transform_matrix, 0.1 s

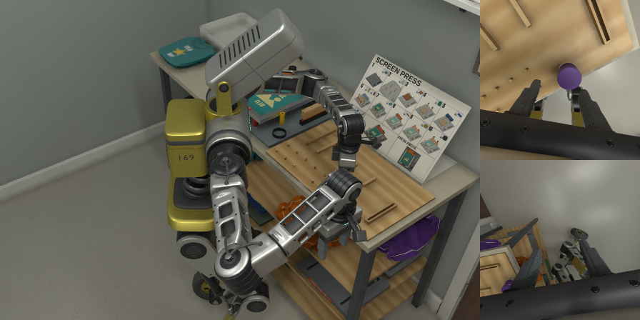R 298 -389 1056, 0 0 -100, -83 -56 0, 60. L 411 -5 924, 0 0 -100, -19 -98 0, 61. Base. Camera 52 -1179 2051, 2 75 -66, 100 -3 -1
right matrix: 0.557 -0.831 -0.004 0.298 -0.831 -0.557 -0.002 -0.389 0.000 0.004 -1.000 1.056; gripper: 0.060
left matrix: 0.982 -0.189 0.002 0.411 -0.189 -0.982 0.004 -0.005 0.001 -0.004 -1.000 0.924; gripper: 0.061
base: 0.000 0.000 0.000

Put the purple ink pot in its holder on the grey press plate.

right matrix: 0.556 -0.831 -0.004 0.298 -0.831 -0.556 -0.001 -0.389 -0.001 0.004 -1.000 1.056
left matrix: 0.977 -0.214 -0.001 0.413 -0.214 -0.977 0.001 -0.023 -0.001 -0.001 -1.000 0.909
